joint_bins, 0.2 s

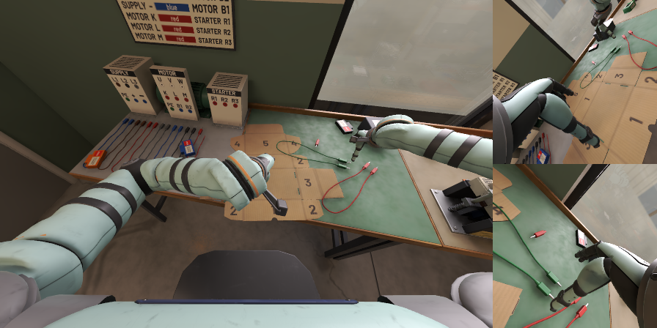R joints 54 80 -67 99 66 -60 84, 525 -416 951, 0 0 -100, 94 -33 0, 81, tips 13 -10 103, 18 89 104, 3 90 105. L joints 61 19 -59 133 78 -140 124, 335 -49 1052, 12 -6 -99, -90 41 -14, 60, tips 13 11 103, 13 -88 104, 5 -36 62. Torso joints 312. Base. Head 0 50. Camera 100 -2 1432, 59 0 -81, 0 -100 0

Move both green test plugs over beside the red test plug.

124 123 127 124 122 129 133 255 128 130 129 128 127 129 128 128 128 128 128 128 128 128 128 128 190 128 128 128 128 128 128 128 128 128 128 128 128 128 128 128
